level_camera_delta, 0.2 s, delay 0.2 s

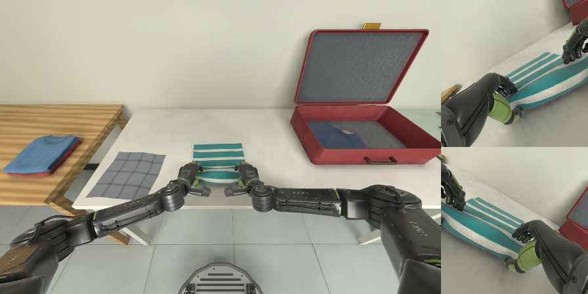R 78 596 390, -20 91 36, 1 -36 93, 53, tips 16 16 124, 21 83 126, 4 84 125, -13 84 122, -27 83 110. L -94 595 391, 20 91 36, -1 37 -93, 40, tips 16 -25 123, 21 -77 125, 4 -82 125, -13 -81 121, -28 -82 109. Base. Head 0 46. Camera 625, 0 72 69, 100 0 0

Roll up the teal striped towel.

R500502504499500500452t501526495i499479497m500483498r500485500l500487499 L500502505498500500473t501487497i499510498m500510499r500508500l500507500 E500500
